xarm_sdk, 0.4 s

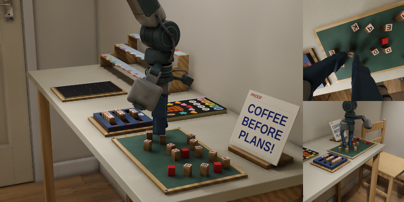R 621 -51 44, 0 0 -100, -79 -62 0, 21. Camera -233 -922 502, 66 69 -30, 73 -69 0
arm.set_servo_cartesian([620.6, -50.8, 44.3, -180.0, -0.1, -51.8])
arm.set_gripper_position(197)

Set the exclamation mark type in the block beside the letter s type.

arm.set_servo_cartesian([620.7, -50.2, 39.1, -180.0, -0.1, -51.8])
